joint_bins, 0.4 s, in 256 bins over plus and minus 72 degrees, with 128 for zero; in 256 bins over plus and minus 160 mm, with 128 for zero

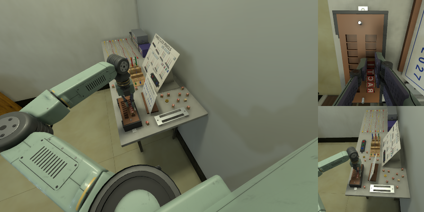R joints -47 96 84 106 83 93 -58, 710 -59 860, 1 0 -100, -3 -100 0, 15. Torso joints 618. Base. Camera 228 -32 1345, 61 -27 -75, -41 -91 0

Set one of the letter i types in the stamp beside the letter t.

128 128 128 128 128 128 128 53 128 128 128 128
